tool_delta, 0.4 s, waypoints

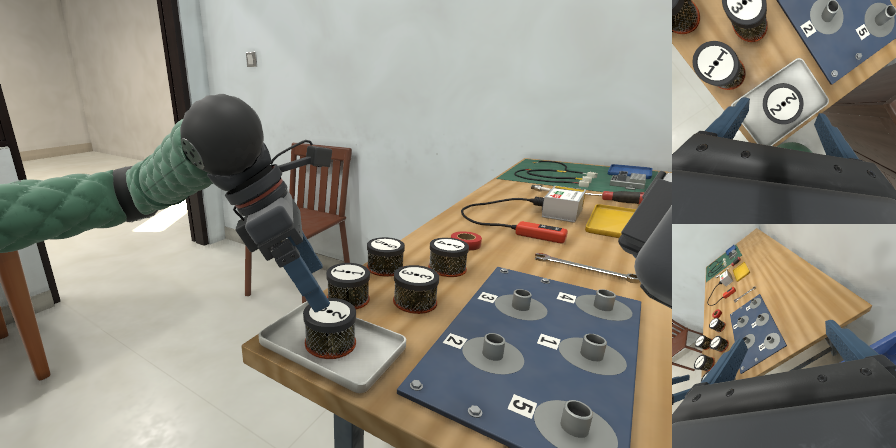R 188 95 118, 64 49 59, 58 19 -79, 110. L -31 247 472, 46 89 5, 11 -1 -99, 92. Camera 340, -1 34 94, 100 2 0

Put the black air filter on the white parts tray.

R500500500 L507500439501501500500
